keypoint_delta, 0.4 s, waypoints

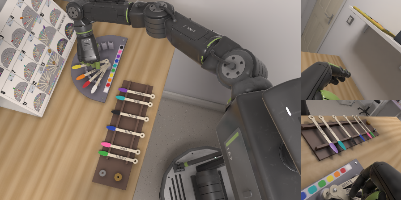R -213 987 549, 2 100 0, 18 0 -98, 0, tips 17 35 107, 19 56 108, 7 45 63, -10 42 56, -22 42 51. L -167 623 -102, -80 35 48, 51 -3 86, 96, tips 15 12 123, 21 -106 124, 4 -106 125, -13 -107 122, -28 -104 102. Base. Camera 1035, -1 93 37, 100 1 0

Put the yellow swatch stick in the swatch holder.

R501513500500499496498499504t501508496i501493496m500499500r500500500l500500500 L500500500 B500500500
